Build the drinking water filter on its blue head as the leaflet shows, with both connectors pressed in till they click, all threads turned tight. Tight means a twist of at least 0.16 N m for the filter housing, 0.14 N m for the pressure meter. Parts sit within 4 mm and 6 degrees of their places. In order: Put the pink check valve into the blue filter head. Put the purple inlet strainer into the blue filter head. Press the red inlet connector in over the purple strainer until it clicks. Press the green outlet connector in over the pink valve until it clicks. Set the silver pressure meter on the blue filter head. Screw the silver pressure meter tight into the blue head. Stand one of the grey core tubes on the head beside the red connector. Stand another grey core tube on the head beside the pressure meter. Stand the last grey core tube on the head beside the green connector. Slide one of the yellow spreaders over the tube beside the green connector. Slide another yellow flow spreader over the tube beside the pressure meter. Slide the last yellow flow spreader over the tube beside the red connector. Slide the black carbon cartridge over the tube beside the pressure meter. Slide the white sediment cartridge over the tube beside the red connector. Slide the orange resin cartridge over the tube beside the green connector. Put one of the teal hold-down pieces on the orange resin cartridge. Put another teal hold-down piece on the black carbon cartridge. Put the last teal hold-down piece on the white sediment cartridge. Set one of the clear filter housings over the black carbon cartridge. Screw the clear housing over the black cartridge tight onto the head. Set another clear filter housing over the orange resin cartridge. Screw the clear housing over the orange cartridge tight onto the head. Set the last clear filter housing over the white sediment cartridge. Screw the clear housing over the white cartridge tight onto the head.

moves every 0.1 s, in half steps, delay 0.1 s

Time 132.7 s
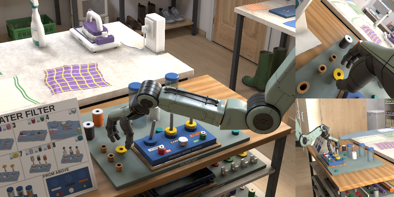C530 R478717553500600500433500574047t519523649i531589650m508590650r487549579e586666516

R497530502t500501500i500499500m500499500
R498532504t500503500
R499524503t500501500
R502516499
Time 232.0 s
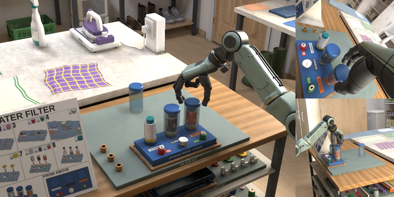C530 R540690577500600500405500531063t520514649i531596650m508596650r487548579e620674515

Rt500501500i500499500m500499500r500500501
Rt499500500r500500501
Rt499499500i500498500m500499500
Ri500495500m500495500
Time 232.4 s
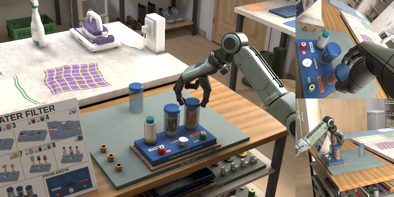C530 R541691577500600500405500531058t519517649i531594650m508594650r487548580e620674515

Ri500495500
Rt500499500i500494500m500495500
Rt501508499i500496499m500497499r500500499
Rt502521496i499491498m500492497r500500497
Rt502532493i498486497m500487496r500500496
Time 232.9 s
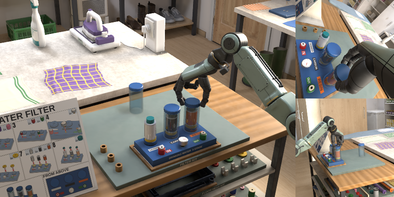C530 R540691577500600500405500531051t520520648i531589650m508590649r487549579e620674515

Rt502531493i498485497m500486496r500500496
Rt502532493i498482497m500484496r500500497
Rr500500497
Rr500500497
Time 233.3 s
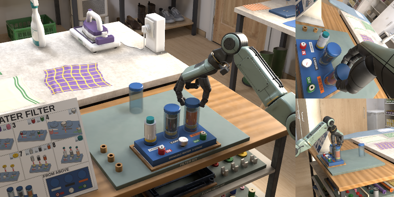C530 R540691577500600500405500531049t519521649i531589650m508590650r487549574e620674515

Ri498483496r500501497
Rr500501497
R500500500500506500500
R500500500500526500500r500501497
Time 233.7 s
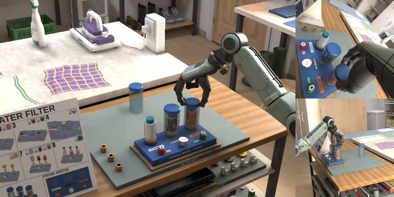C530 R540691577500600500406500533049t519521649i531588650m508589650r487550570e620674515

R502498499502544499500
R502500499502550499500
R500500500500552500500t504532492m499484495r500501499
R502498499500552500500
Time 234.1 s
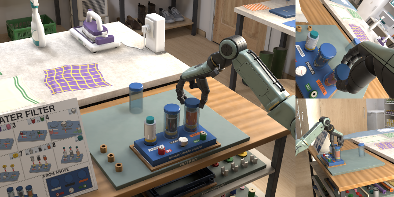C530 R540691577500600500423500564049t518521649i531588650m508589650r487551568e622675511

R502498499500552500500
R500498500500552500500
R500498500502552499500
R502498499502552499500
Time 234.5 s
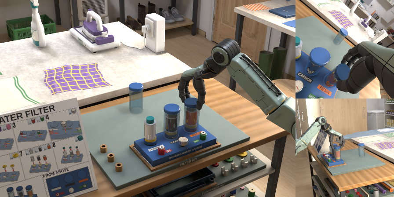C530 R540691577500600500454500589049t516521648i531588650m508590650r487551568e621675510

R502498499500548500500
R503498501500536500500t508532492
R503500501500488500500t512531493
Rt516532493m499482495
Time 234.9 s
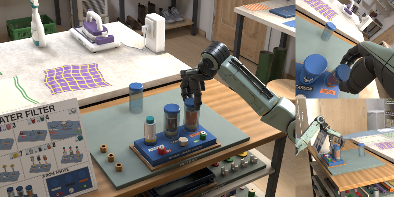C530 R540691577500600501468499595048t513521648i532587650m508590650r487551568e620674511

hold
hold
hold
Rt506520496i498490498m499490497
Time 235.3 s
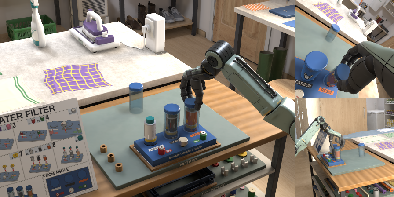C530 R540691577500600500464500593049t516521648i532588650m508590650r487551568e620675511

Rt501503500i500498500m500498500
Rt500499500i500501500m500501500
hold
Rt501500500i500501500
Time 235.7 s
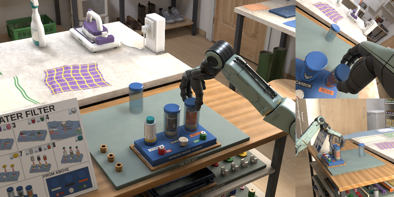C530 R540691577500600500465500594053t516519648i532590650m508592650r487551568e620675511

Rt501499500m500501500
Rt501496500i500504500m500504500
Rt502493500i499509500m500508500r500498505
Rt502496500i498507500m500506500r500499506
Rt502499500m500502500r500499506
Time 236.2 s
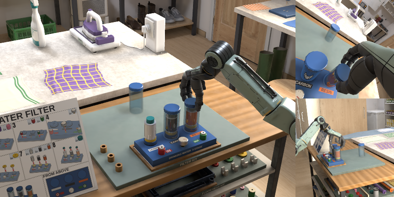C530 R540691577500600500465500594064t517514648i532596650m508598650r487550570e620675511

R500490500i499500500m500499500r500499506
R497472502t501501500r500499506
R487458513t501499500i500501500m500501500r500499504
R465456531m500501500
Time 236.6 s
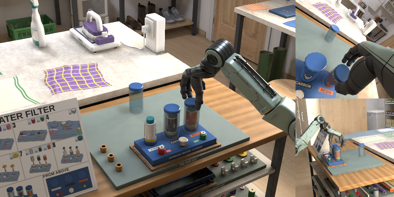C530 R540687578499600501465499594065t519514648i531598650m508598650r487549578e617674513

R445464548r500500501
R432482561499498498500
R426496567
R424500568
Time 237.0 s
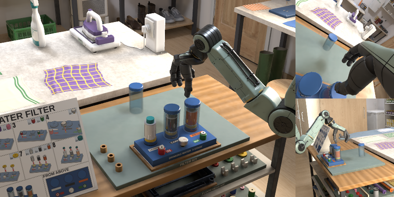C530 R527681589500600500465500594066t519513648i531599650m508599650r487549580e600670524

R426500567501498502500
R426502567
R426506567
R424510568
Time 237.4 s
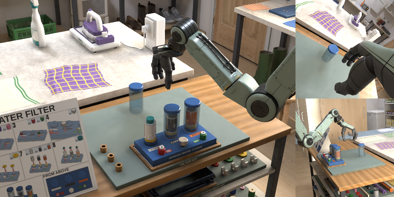C530 R511682604501600499464501593066t519513648i531599650m508599650r487549580e586662535

R426512567
R430516562503498501500
R439524554
R452530544
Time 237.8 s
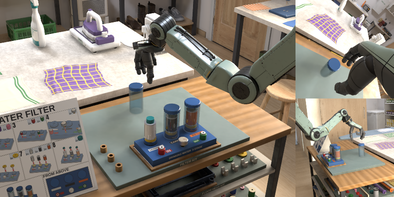C530 R495685618502600499463501593066t519513648i531599650m508599650r487549580e574652545

R467534530502500503500
R483532515
R497526502
R502514499
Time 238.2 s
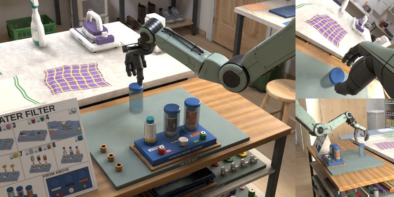C530 R488691623501600500463501593066t519513648i531599650m508599650r487549580e572649547

hold
hold
R502516499
R502530499t500502500i500498500m500498500
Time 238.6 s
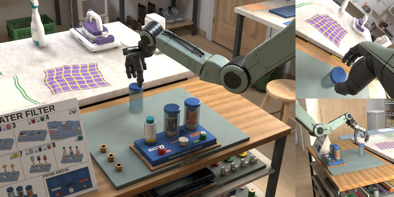C530 R488693623500600500463500593066t519513648i531599650m508599650r487549580e572650547

R501532497t500504500
R501524497t501509500i500496500m500496499r500500497
R500516500t500502500i500498500m500498500r500499500
R500508500t500504500i500497500m500497500r500499500
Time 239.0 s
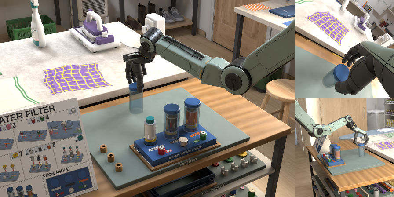C530 R489699623500600500463500593058t520519649i531596650m508596649r487549578e573650546

R501502502t500498500i500499500m500499500r500500502
hold
R500500500t500502500i500497500m500497500
Rt500505500i500495500m500495500
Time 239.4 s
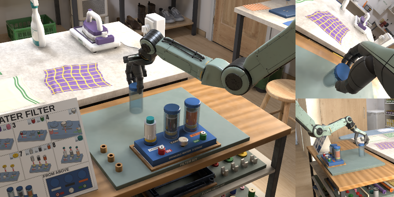C530 R489700623500600500463500593057t520518649i531594650m508594650r487548580e573650546

Ri500494500
Rt500502500i500498500m500499500
Rt500510499i499496499m500497499r500500497
Rt501517497i499493498m500493498r500500496
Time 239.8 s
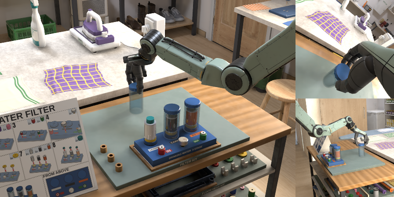C530 R489700623500600500463500593052t520520649i531591650m508591650r487548579e573650546

Rt501520497i499491499m500492498
Rt501520497i499489499m500491498r500500496
Rm500490498
Ri499489498r500500497
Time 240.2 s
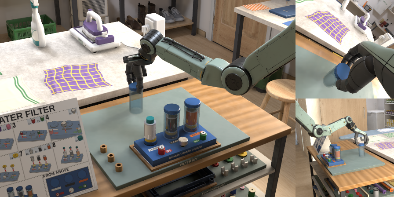C530 R489700623500600500463500593050t519522649i531591650m508591650r487549574e573650546

Rr500501497
R500488500
R500466500r500501497
R501442497500498500500
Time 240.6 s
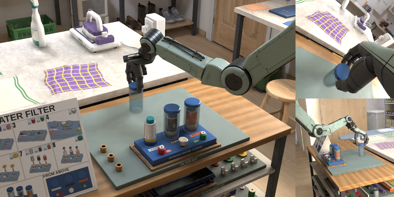C530 R489697623500600500463500593050t519521649i531590650m508590650r487550571e573650546

R502420492500496500500t502520496r500501497
R505410478500492500500
R509410461500486500500
R512420443497478499500r500501499
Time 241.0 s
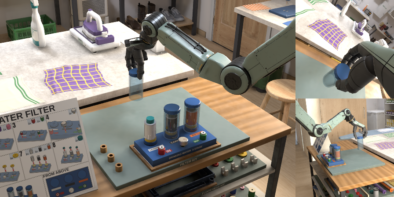C530 R490678618500600501457499590050t520522649i531591650m508590650r487551568e573651545

R514432428497472499500
R517448417499470498500
R519460409499466498500
R521470405499464498500
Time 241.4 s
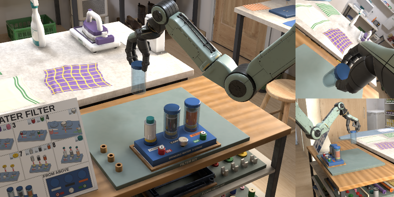C530 R493666601499600501438499578050t520522649i531591650m508590650r487551567e576655540

R522478402499464498500
R521486400497464499500
R521492400496462498500
R522498402498462497500
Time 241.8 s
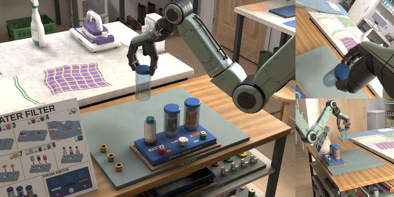C530 R498662579499600501419499558050t520522649i531591650m508590650r487551567e582661533

R519500406499464498500
R517502414497468499500
R516502427497474499500
R513506445497480499500
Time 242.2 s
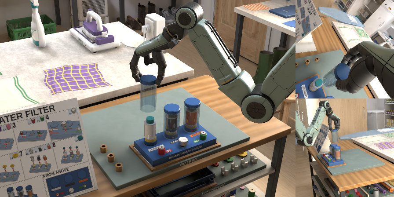C530 R502662561500600501407499538050t520522649i531591650m508590650r487551567e587665526

R507508463497486499500
R504508479499492498500
R500504493499496498500
hold
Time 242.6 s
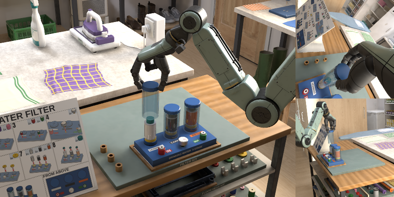C530 R503663555500600500405500531050t520522649i531591650m508590650r487551567e589666525

hold
hold
R502504499
R502512499502500499500
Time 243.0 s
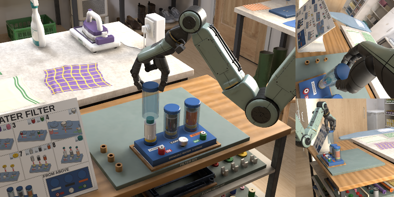C530 R503664555500600500405500531050t520522649i531591650m508590650r487551567e589666525

R502522499
R502530499
R502534499500498500500
R500534500501496502500
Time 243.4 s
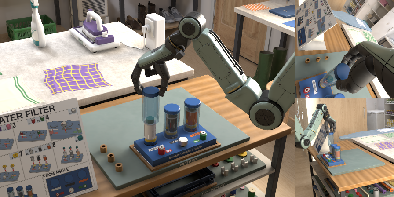C530 R503670555501600501405501530050t520522649i531591650m508590650r487551567e593668523

R500542500501494502500
R500550500500492500500
R500552500500492500500
R500546500500494500500
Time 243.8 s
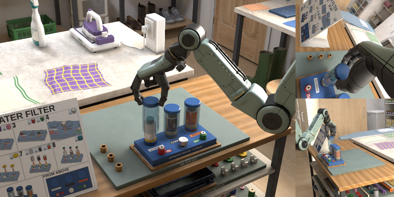C530 R503681555501600501403501525050t520522649i531591650m508590650r487551567e598670521

R502538499500496500500
R502528499501496502500
R500516500
R500512500
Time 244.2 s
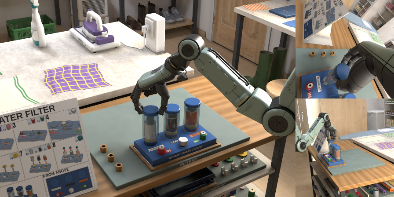C530 R503687555501600501402500522050t520522649i531591650m508590650r487551567e601671520

R500510500
R500508500498506501500
R500502500498528501500
R501500497500552500500
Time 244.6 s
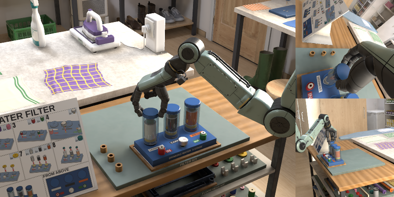C530 R503689555500600500405500531050t520522649i531591650m508590650r487551567e603671518

R501500497502566499500
R499500498502572499500
R499500498500574500500
R499500498500576500500
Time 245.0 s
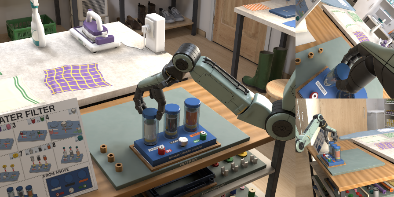C530 R503689555500600500434500575050t519522649i531591650m508590650r487551567e600671515

R499500498500578500500
R499500498499582498500
R497500499499584498500
R497500499501568497500
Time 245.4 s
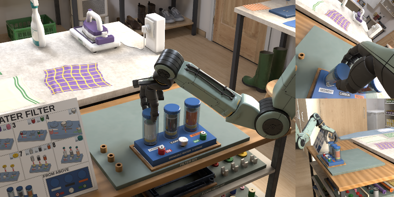C530 R503689555500600499490501599050t519522649i531590650m508590650r487551567e588667513

R499498498501536497500
Rt504520496
R499498498500500500500
hold
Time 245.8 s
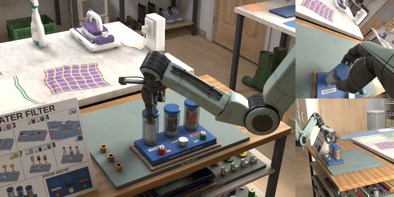C530 R503689555501600500505500600050t519522649i531591650m508590650r487551567e584665513

hold
R499500498t502511499i499494500m500495499
Rt500501500i500499500m500499500
Rt500499500i500500499m500501500
Ri500500499
Rt500499500i500501500m500501500
Rt500499500
Rt500497500i500503500m500503500
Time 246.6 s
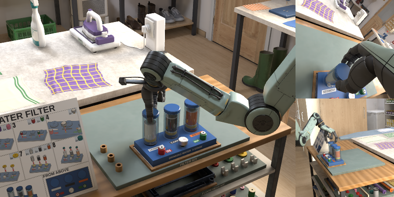C530 R503689555501600500505500600057t519518649i531595650m508595650r487551567e584665513

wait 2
Ri500499500r500498504
R501490502t500497500i500501500m500502500r500497507
R501470502r500497508
R505462509t500498500r500499507
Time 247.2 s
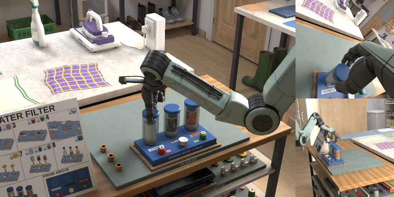C530 R503686555501600500505500600062t519515649i531596650m508597650r487548574e583665513

R516472523503500501500r500500505
R525488534507500500500
R530506538507500500500r500500502
R520514525506500501500
